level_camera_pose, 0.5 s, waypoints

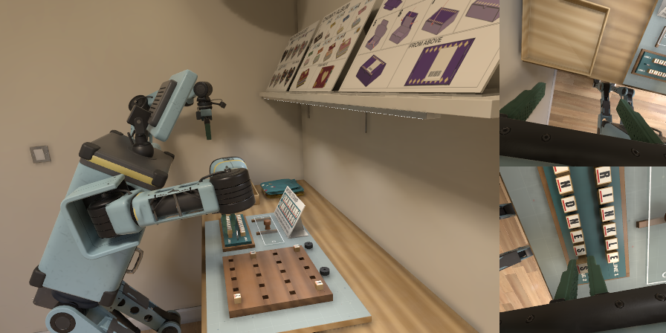R -110 481 1046, -1 100 0, 99 1 16, 16. L -208 202 1473, 0 100 0, 16 0 -99, 110. Base. Camera 554, -2 24 97, 100 8 0
R472620512499600500599501516016 L448551618500600500516500401110 B500500500

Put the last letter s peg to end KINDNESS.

R472624512499600500599501516034
